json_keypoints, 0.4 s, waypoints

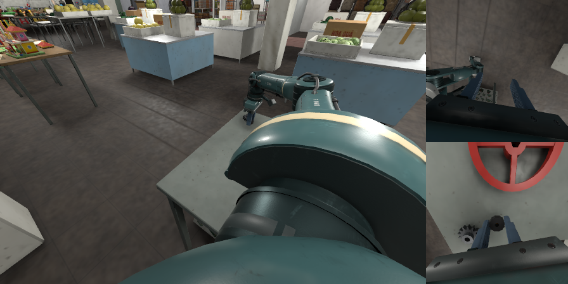R 324 -730 852, 1 0 -100, -6 100 0, 31. L 299 381 1077, 0 1 -100, 100 2 0, 60. Base. Head -54 41. Camera 78 -68 1309, 44 -61 -66, -81 -58 0
{"right": {"points": [322.4, -729.7, 972.5, 325.0, -754.9, 852.5, 322.2, -704.2, 852.5]}, "left": {"points": [299.4, 379.4, 1196.8, 339.0, 381.7, 1076.6, 258.8, 380.1, 1076.9]}, "base": [0.0, 0.0, 0.000], "head": [-0.949, 0.719]}

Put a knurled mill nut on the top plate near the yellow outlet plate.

{"right": {"points": [322.2, -730.2, 990.5, 323.8, -739.9, 870.4, 322.7, -719.9, 870.5]}, "base": [-0.1, 0.0, 0.000], "head": [-0.948, 0.719]}
